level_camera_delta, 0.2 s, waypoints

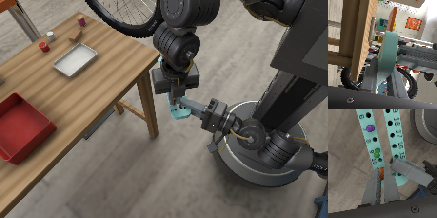R 10 507 329, -1 100 -1, 98 2 19, 7. L 39 543 337, -87 -1 49, 2 -100 1, 16. Camera 612, -3 86 51, 100 4 0

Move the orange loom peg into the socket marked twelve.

R501487500500500501493 L500505500500500498484
